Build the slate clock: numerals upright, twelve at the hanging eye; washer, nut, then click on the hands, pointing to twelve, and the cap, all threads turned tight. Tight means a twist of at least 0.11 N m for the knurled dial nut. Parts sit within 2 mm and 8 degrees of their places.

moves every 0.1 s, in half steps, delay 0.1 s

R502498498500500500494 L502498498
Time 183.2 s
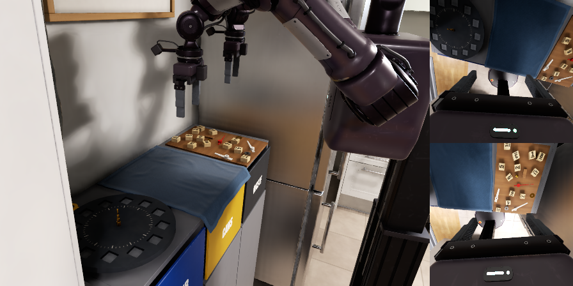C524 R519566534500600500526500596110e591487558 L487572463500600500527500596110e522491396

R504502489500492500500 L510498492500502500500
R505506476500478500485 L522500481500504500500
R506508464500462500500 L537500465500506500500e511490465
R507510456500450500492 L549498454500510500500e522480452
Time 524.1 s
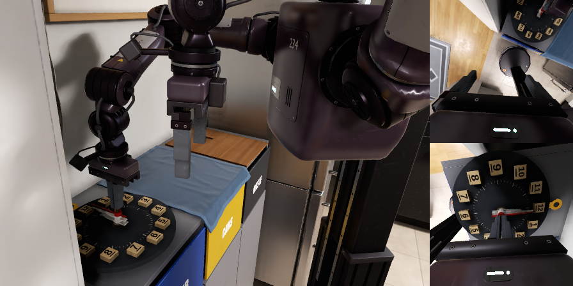C524 R449619413500600500411500545002e472520476 L496559363500600500515500599110e538477302

R503514503
R503516503
hold
hold
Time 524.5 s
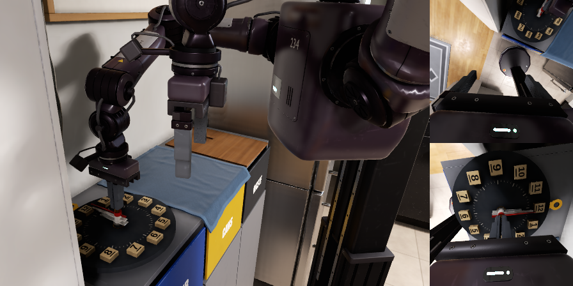C524 R449619413500600500411500545002e472520476 L496559363500600500515500599110e538477302

R503510503
R503504503
R503498503
R502492502500500500524
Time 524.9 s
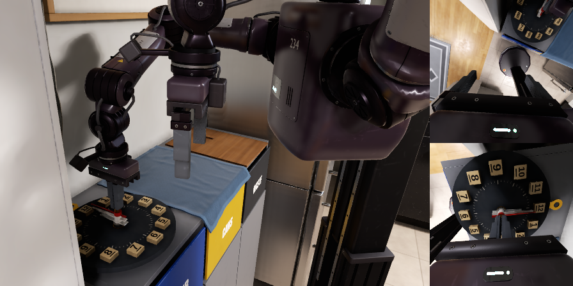C524 R449619413500600500410500545002e472520477 L496559363500600500515500599110e538478302

R502492502
hold
hold
hold
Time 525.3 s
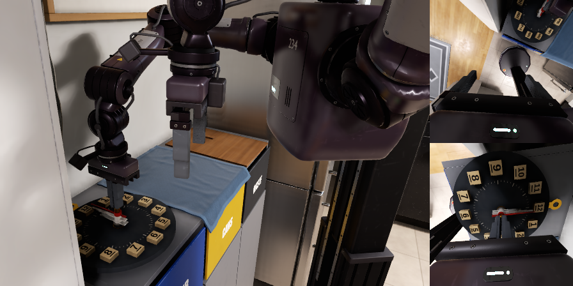C524 R449618413500600500410500545012e472520477 L496559363500600500515500599110e538477302

hold
R502500502
R502512502
R502522502500500500480
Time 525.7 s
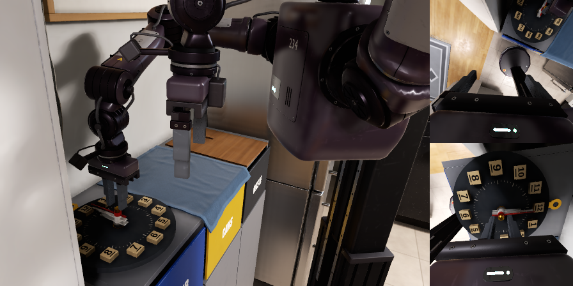C524 R449618413500600500411500545026e472520477 L496559363500600500515500599110e538477302

R503516503
hold
hold
hold
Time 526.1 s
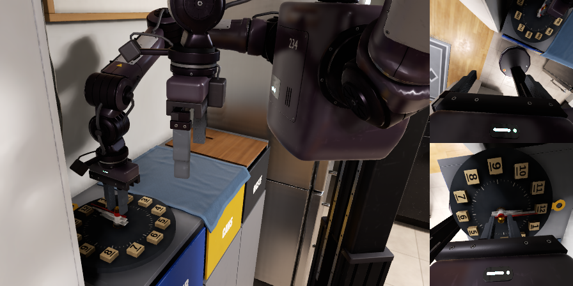C524 R449622413500600501410500545015e472521476 L496559363500600500515500599110e538477302

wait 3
R502496502
R502494502
hold
hold
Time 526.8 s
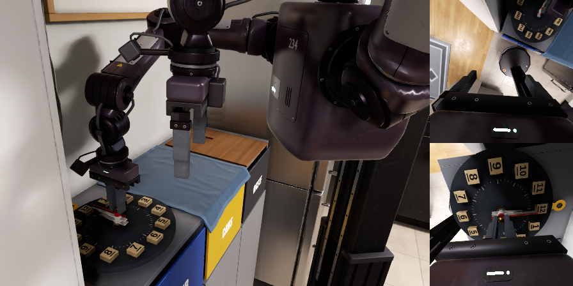C524 R449622413500600501411500545013e472521476 L495559363500600500515500599110e538477302

R500496502
R500498502500500500510
hold
hold
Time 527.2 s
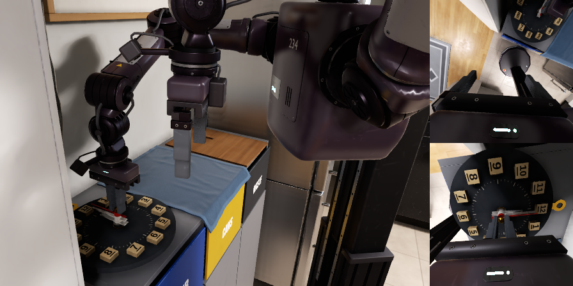C524 R449622413501600500411500545013e472522476 L496559363500600500515500599110e538477302

hold
R502498502
R504484501e500484498
R504466501498500500511e502478500
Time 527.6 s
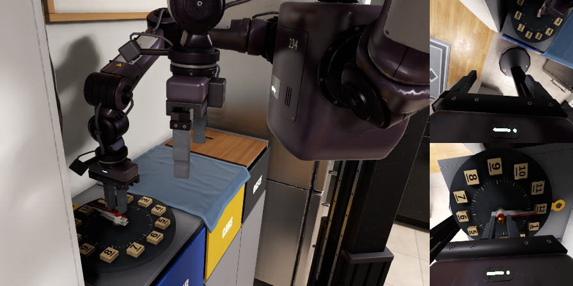C524 R449620413500600500411500545023e472520476 L496559363500600500515500599110e538477302

R504452501
R505442503500500500522
R505430505e507448503
R510426508500500500524e511436502
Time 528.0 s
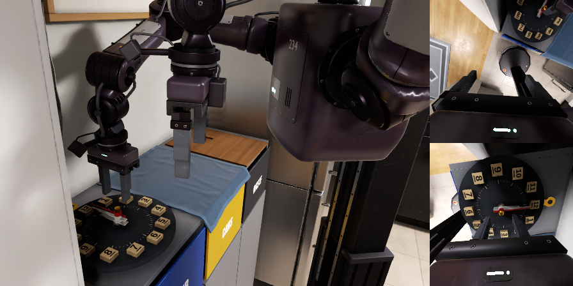C524 R449608413500600500411500545056e473512479 L496559363500600500515500599110e538478302

R514430507e513440503
R516442507500500500510e513452503
R512454508
R508468508
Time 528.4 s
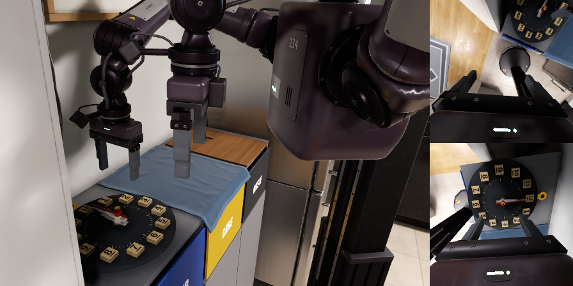C524 R452594415500600500411500545080e476501481 L496559363500600500515500599110e538477302

R505484505
hold
hold
hold
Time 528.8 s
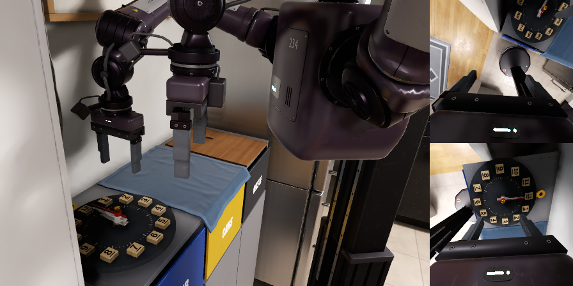C524 R452592415500600500411500545080e476500482 L496559363500600500515500599110e538477302

R502498502
hold
R502498502
hold
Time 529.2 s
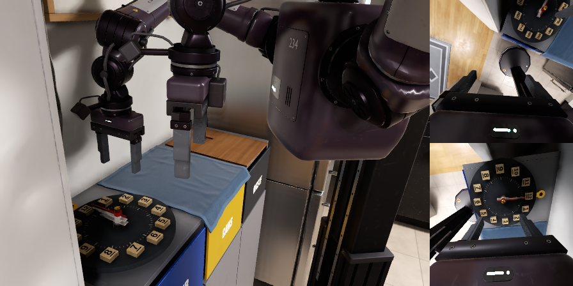C524 R452592415500600500411500545080e476500482 L496559363500600500515500599110e538477302

hold
hold
hold
hold
